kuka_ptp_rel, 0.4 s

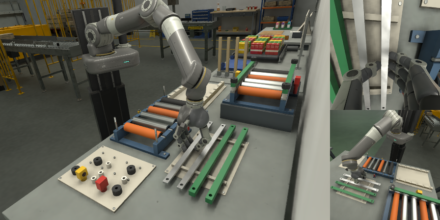R joints -33 71 -38 66 22 70 122, 714 145 27, -6 -4 -100, -86 -51 7, 17, tips 0 -22 176, 30 18 179, 0 18 178, -30 20 178. Torso joints 874. Base. Camera 1299 -231 538, -81 38 -45, 46 89 -8

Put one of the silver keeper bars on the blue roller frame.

PTP_REL {A1 -0.55, A2 -2.28, A3 -0.62, A4 1.33, A5 -1.13, A6 1.32, A7 -0.54}
GRIP(0.0)
SET_thumb({thumb_x 0.0, thumb_y 23.3, thumb_z -10.5})
SET_index({index_x 0.0, index_y -12.5, index_z -5.2})
SET_middle({middle_x 0.0, middle_y -11.0, middle_z -3.9})
SET_ring({ring_x 0.0, ring_y -12.7, ring_z -5.2})
